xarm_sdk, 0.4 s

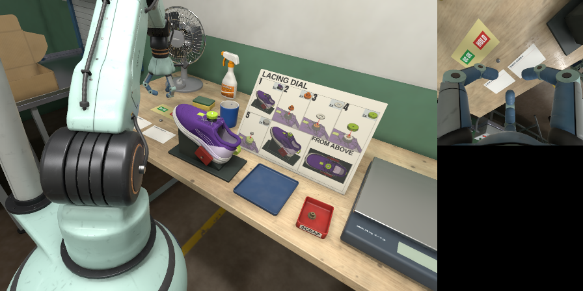R 465 379 142, 0 -1 -100, -95 -32 1, 43, tips 0 -30 133, 26 15 132, -26 15 132. Base. Camera -149 -314 572, 67 45 -59, 60 -80 6
arm.set_servo_cartesian([464.9, 379.1, 142.4, 179.6, -0.5, -71.1])
arm.set_gripper_position(260)
arm.move_thumb(0.0, -30.1, 132.7)
arm.move_index(25.8, 14.6, 132.5)
arm.move_middle(-25.6, 14.7, 132.3)
base.move(0.0, 0.0, 0.0)

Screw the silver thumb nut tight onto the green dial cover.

arm.set_servo_cartesian([473.5, 415.6, 70.7, 180.2, 0.0, -68.9])
arm.set_gripper_position(262)
arm.move_thumb(0.0, -30.0, 132.7)
arm.move_index(26.0, 14.9, 131.7)
arm.move_middle(-26.1, 14.4, 132.6)
base.move(-0.1, 0.0, 0.0)
